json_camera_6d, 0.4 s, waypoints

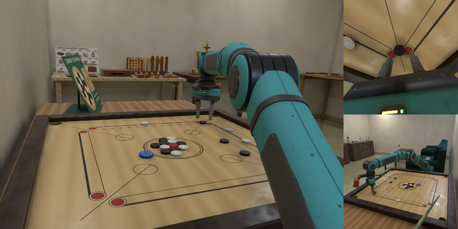R 138 8 1115, -5 97 23, -91 -14 38, 45. Base. Camera 289, 5 -97 -23
{"arm": {"position": [0.138, 0.008, 1.115], "rotation": [-0.401, 0.193, -0.895, -0.915, -0.139, 0.380], "gripper": 0.045}, "base": [0.000, 0.000, 0.000]}

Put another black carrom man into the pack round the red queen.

{"arm": {"position": [0.137, 0.022, 1.117], "rotation": [-0.393, 0.193, -0.899, -0.918, -0.137, 0.372], "gripper": 0.045}, "base": [0.000, 0.000, 0.000]}
